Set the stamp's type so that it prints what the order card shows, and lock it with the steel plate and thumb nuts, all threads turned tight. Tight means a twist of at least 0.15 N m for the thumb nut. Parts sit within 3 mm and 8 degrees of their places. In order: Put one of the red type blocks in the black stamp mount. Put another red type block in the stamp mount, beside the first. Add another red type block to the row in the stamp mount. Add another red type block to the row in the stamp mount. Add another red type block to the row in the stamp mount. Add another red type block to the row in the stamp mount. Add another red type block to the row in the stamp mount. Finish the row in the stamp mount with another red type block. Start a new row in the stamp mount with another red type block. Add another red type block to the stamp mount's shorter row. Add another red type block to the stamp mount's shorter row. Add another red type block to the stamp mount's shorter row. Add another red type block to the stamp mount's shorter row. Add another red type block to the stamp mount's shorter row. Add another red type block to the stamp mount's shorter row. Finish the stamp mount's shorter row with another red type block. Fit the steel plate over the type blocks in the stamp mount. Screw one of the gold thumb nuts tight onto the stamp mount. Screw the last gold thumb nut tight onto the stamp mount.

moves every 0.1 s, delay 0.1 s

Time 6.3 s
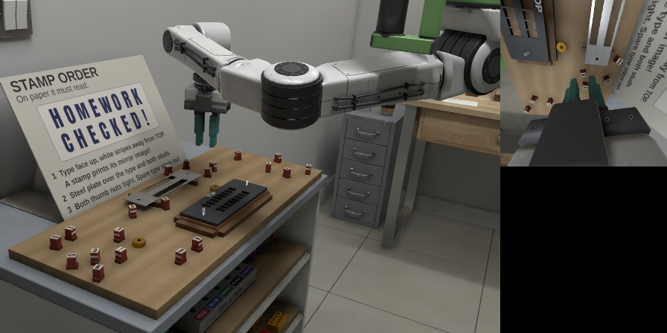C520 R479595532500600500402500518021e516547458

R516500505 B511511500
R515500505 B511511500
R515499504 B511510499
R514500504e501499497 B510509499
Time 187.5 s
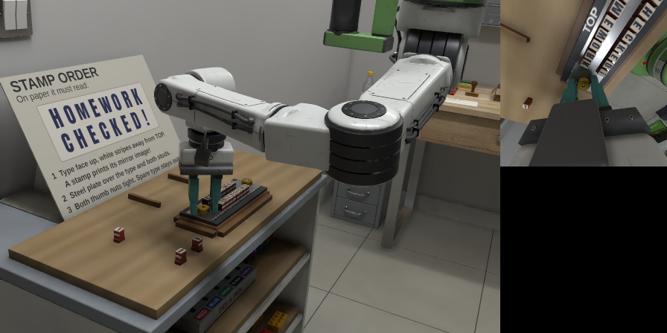C520 R483609472500600500591500540028e539551410

R500499500500441500500
R501499501500441500500e502513502
R500500501500441500500
R500500500500441499500e501510502
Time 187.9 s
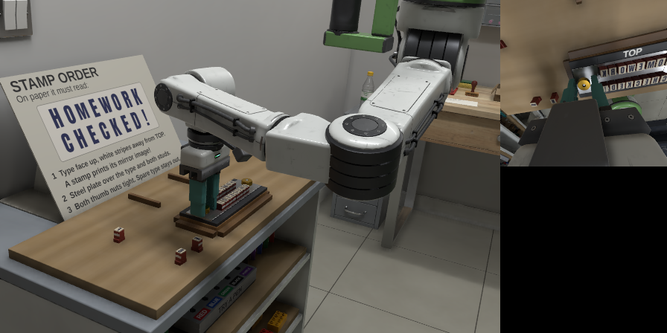C520 R483609472500600500538500592028e539555411

R500500500500441499500
R500500500500441500500
R500500500500441500500
R501500500500441500500e502515505
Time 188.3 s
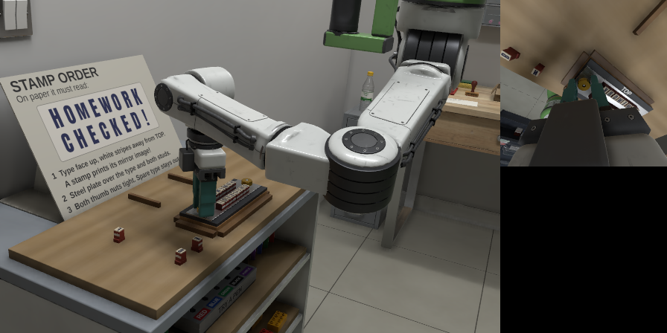C520 R483609472500600500445500583028e540563413

R501500500500441500500
R500499500500441500500
R500500500500442500500e501517507
R500500501500442500500
